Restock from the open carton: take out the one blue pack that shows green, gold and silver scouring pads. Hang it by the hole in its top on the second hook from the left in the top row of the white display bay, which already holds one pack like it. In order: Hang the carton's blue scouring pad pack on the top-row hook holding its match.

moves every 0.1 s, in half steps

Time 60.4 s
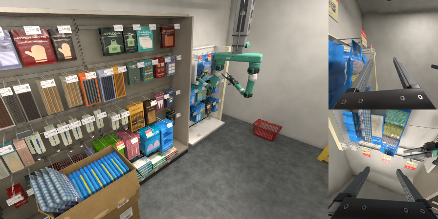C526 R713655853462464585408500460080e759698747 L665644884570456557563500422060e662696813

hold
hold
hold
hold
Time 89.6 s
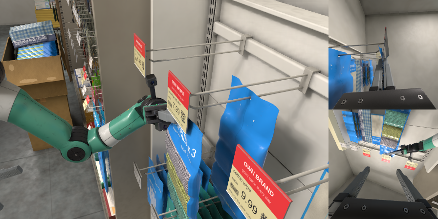C532 R430608342593464505495500600080e315651336 L512577360528454416405500469002e442633404

hold
hold
hold
hold
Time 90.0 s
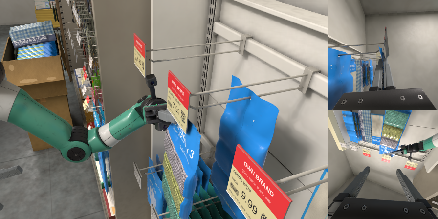C532 R430608342593464505495500600080e315651336 L512577360528454416405500469002e442633404

hold
hold
hold
hold
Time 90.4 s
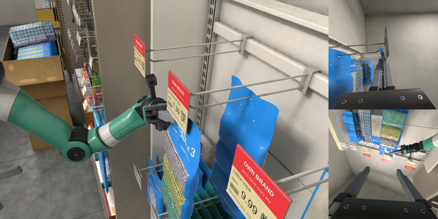C532 R430608342593464505495500600080e315651336 L512577360528454416405500469002e442633404

hold
hold
hold
hold
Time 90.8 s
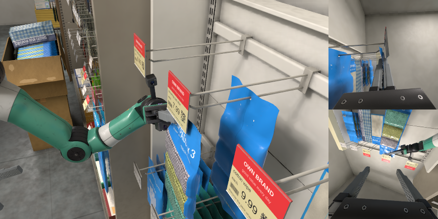C532 R430608342593464505495500600080e315651336 L512577360528454416405500469002e442633404

hold
hold
hold
hold
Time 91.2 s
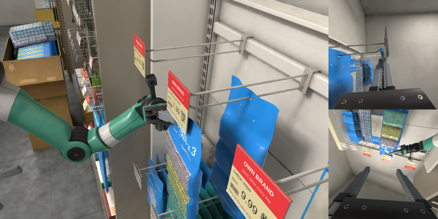C532 R430608342593464505495500600080e315651336 L512577360528454416405500469002e442633404

hold
hold
hold
hold
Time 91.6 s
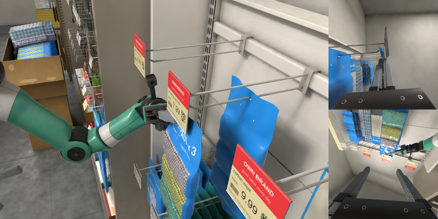C532 R430608342593464505495500600080e315651336 L512577360528454416405500469002e442633404

hold
hold
hold
hold
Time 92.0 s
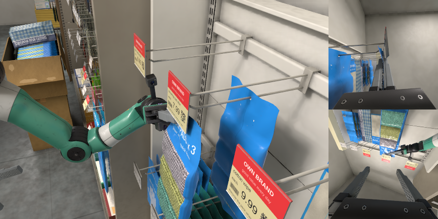C532 R430608342593464505495500600080e315651336 L512577360528454416405500469002e442633404

hold
hold
hold
hold
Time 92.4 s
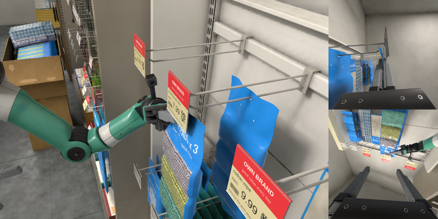C532 R430608342593464505495500600080e315651336 L512577360528454416405500469002e442633404

hold
hold
hold
hold
